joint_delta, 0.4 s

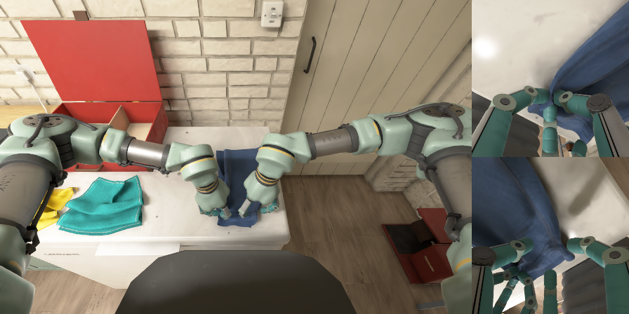R joints 86 27 -106 118 -125 79 56, 398 -52 51, 0 16 -99, -97 -25 -4, 49, tips 0 -33 147, 27 16 146, -28 16 147. L joints 82 26 -106 117 -129 80 56, 392 48 25, 0 -15 -99, 97 -25 4, 3, tips 0 10 144, 10 -4 144, -7 -5 143. Torso joints 418. Base. Head 0 48. Camera 105 0 601, 67 0 -75, 0 -100 0

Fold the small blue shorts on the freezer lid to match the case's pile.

R478525502506491455465503t500499500i502500500m499501500 L485532514512503460477513t500481488i474514480m525515480 B500500500
